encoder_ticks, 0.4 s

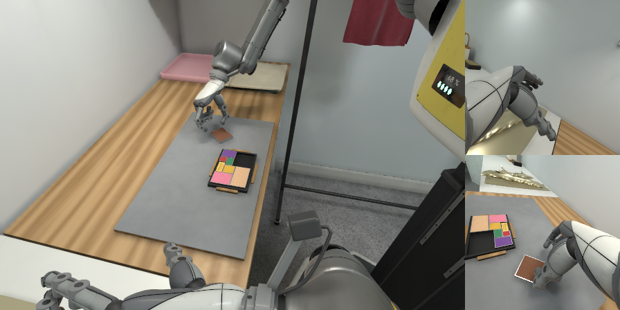R joints 45 90 -99 100 7 19 84, 473 -445 57, -15 29 -95, 89 46 0, 33, tips 14 17 124, 16 85 126, 7 47 80, -11 44 71. L joints 7 19 -25 128 -10 -45 88, 602 120 277, 58 -72 -39, -81 -48 -34, 104, tips 9 10 133, 25 -112 135, 7 -113 135, -11 -113 131. Torso joints 790. Base. Camera 496 270 555, -8 -75 -66, -99 12 -1
2557,3077,917,3184,2130,2259,3000,33,14,17,124,16,85,126,7,47,80,-11,44,71,2124,2266,1759,3509,1930,1531,3052,104,9,10,133,25,-112,135,7,-113,135,-11,-113,131,790,0,0,2048

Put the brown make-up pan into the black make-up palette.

2519,3081,934,3158,2154,2297,2964,33,14,17,124,16,85,126,7,47,79,-11,43,70,2124,2266,1759,3508,1930,1531,3052,104,9,10,133,25,-112,135,7,-113,135,-11,-113,131,790,0,0,2048
